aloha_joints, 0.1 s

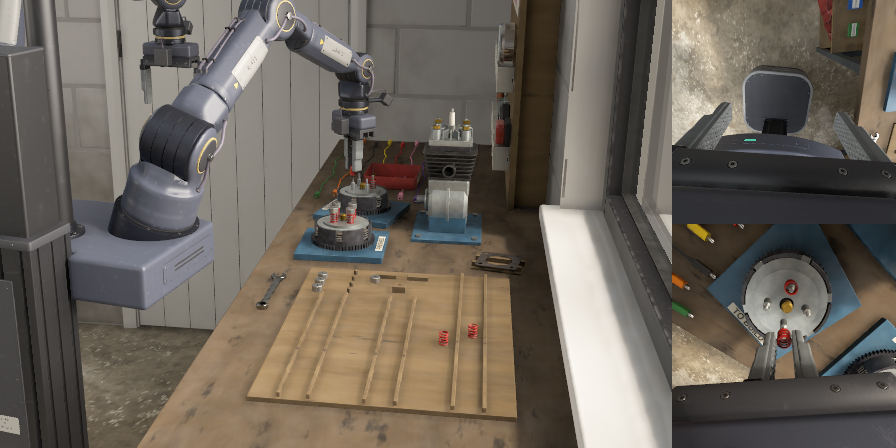R joints -2 52 -31 61 5 65 17, 598 -354 123, 0 0 -100, -58 -81 0, 16. L joints -46 28 -6 93 -13 74 46, 377 -20 291, 0 0 -100, 0 -100 0, 110. Torso joints 531. Base. Camera -1390 -1011 668, 90 31 -31, 33 -94 0
[-0.812, 0.482, -0.099, 1.616, -0.225, 1.287, 0.808, 1.00, -0.038, 0.912, -0.538, 1.067, 0.088, 1.129, 0.295, 0.15, 0.531, 0.000, 0.000, 0.000]

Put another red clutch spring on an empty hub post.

[-0.812, 0.482, -0.099, 1.616, -0.225, 1.287, 0.808, 1.00, -0.035, 0.917, -0.536, 1.074, 0.090, 1.116, 0.295, 0.11, 0.531, 0.000, 0.000, 0.000]
